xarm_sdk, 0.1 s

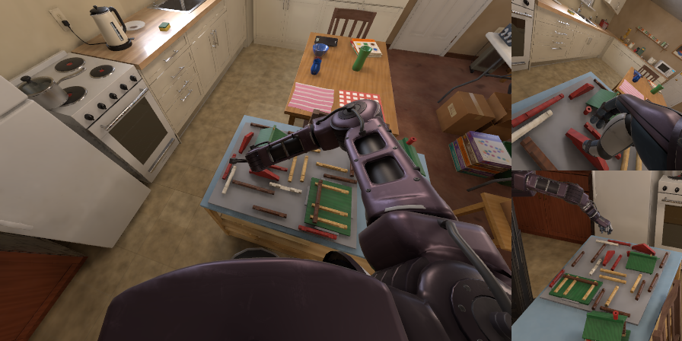R 504 -7 989, 2 12 -99, 98 -18 0, 26, tips 12 20 105, 20 58 105, 5 59 105, -9 34 55, -18 33 50. Base. Head -2 60. Camera 119 -4 1586, 50 -2 -86, -4 -100 0
arm.set_servo_cartesian([504.4, -7.0, 989.5, -179.8, -7.0, 79.5])
arm.set_gripper_position(278)
arm.move_thumb(12.3, 19.8, 104.7)
arm.move_index(20.1, 58.3, 105.1)
arm.move_middle(5.0, 59.1, 105.3)
arm.move_ring(-8.6, 34.1, 55.3)
arm.move_little(-18.2, 32.9, 49.9)
base.move(0.0, 0.0, 0.0)
head.move(-2.5, 59.7)

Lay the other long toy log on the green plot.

arm.set_servo_cartesian([480.4, 8.3, 988.1, -179.4, -2.1, 72.6])
arm.set_gripper_position(281)
arm.move_thumb(12.5, 20.0, 104.8)
arm.move_middle(5.0, 59.2, 105.3)
arm.move_ring(-8.6, 34.1, 55.5)
arm.move_little(-18.2, 33.3, 49.9)
